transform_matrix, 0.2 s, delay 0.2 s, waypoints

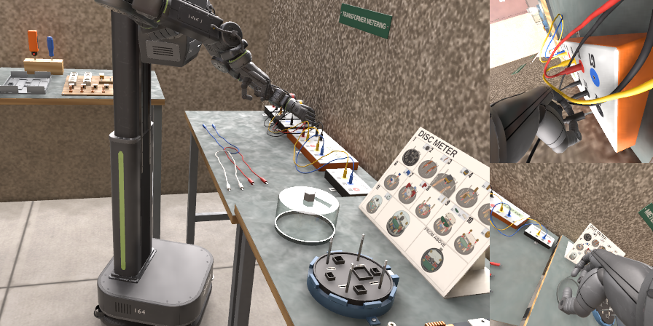R 396 -342 352, 0 0 -100, 98 17 0, 12, tips 14 22 91, 14 57 92, 5 37 62, -8 34 55, -18 33 50. L 588 370 82, 87 26 -42, -32 94 -9, 1, tips 14 -29 90, 17 -48 92, 5 -38 53, -8 -36 47, -18 -35 43. Base. Camera 539 -1632 731, -11 91 -40, 98 16 8
right matrix: -0.174 0.985 0.005 0.396 0.985 0.174 0.001 -0.342 0.000 0.005 -1.000 0.352; gripper: 0.012; thumb: 0.014 0.022 0.091; index: 0.014 0.057 0.092; middle: 0.005 0.037 0.062; ring: -0.008 0.034 0.055; little: -0.018 0.033 0.050
left matrix: -0.369 -0.325 0.871 0.588 -0.210 0.942 0.263 0.370 -0.906 -0.086 -0.415 0.082; gripper: 0.001; thumb: 0.014 -0.029 0.090; index: 0.017 -0.048 0.092; middle: 0.005 -0.038 0.053; ring: -0.008 -0.036 0.047; little: -0.018 -0.035 0.043
base: 0.000 0.000 0.000

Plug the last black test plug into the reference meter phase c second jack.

right matrix: -0.174 0.985 0.004 0.396 0.985 0.174 0.001 -0.342 0.001 0.004 -1.000 0.352; thumb: 0.014 0.021 0.091; index: 0.015 0.057 0.092; ring: -0.008 0.033 0.055
left matrix: -0.369 -0.325 0.871 0.589 -0.209 0.942 0.263 0.371 -0.905 -0.085 -0.416 0.070; gripper: 0.000; thumb: 0.016 -0.037 0.087; index: 0.017 -0.040 0.088; middle: 0.005 -0.038 0.054; ring: -0.008 -0.036 0.048
